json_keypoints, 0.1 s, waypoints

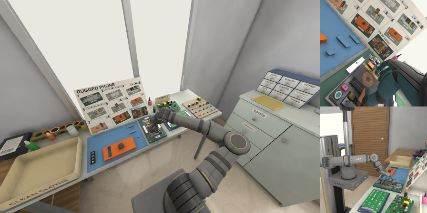R 459 -60 880, 0 0 -100, 100 3 0, 27, tips 13 12 91, 14 67 91, 6 37 57. Base. Camera 16 119 1440, 69 -35 -63, -46 -89 0
{"arm": {"points": [458.4, -60.1, 999.5, 435.1, -61.0, 879.4, 482.4, -59.6, 879.6], "thumb": [13.1, 11.9, 90.7], "index": [13.7, 66.8, 91.3], "middle": [5.6, 37.0, 56.8]}, "base": [0.0, 0.0, 0.000]}

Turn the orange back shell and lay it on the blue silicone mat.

{"arm": {"points": [444.7, 12.5, 1006.9, 421.6, 8.3, 886.8, 468.6, 16.5, 886.9], "thumb": [12.8, 12.1, 90.7], "index": [12.7, 66.8, 91.3], "middle": [5.6, 36.7, 61.5]}, "base": [0.0, 0.2, 0.001]}
